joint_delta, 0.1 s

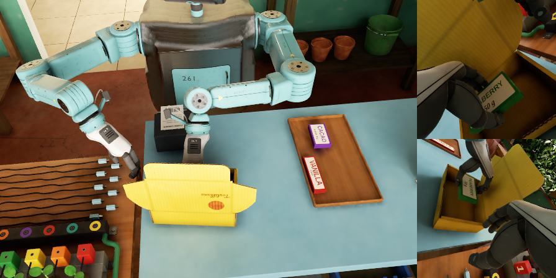R joints 98 58 -70 104 94 -70 -2, 538 -227 1011, 0 0 -100, 67 74 0, 57, tips 15 11 124, 21 83 126, 4 83 125. L joints 105 8 -88 90 58 -83 76, 563 -45 963, 0 0 -100, -99 13 0, 53, tips 15 -13 124, 22 -81 125, 4 -81 125. Torso joints 226. Base. Camera 1199 -13 1796, -68 2 -73, 7 100 -4

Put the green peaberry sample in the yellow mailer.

R499500500499500501499499t500500500i500500500m500500500 L486504480502486520510485t501490499i500507499m500504500
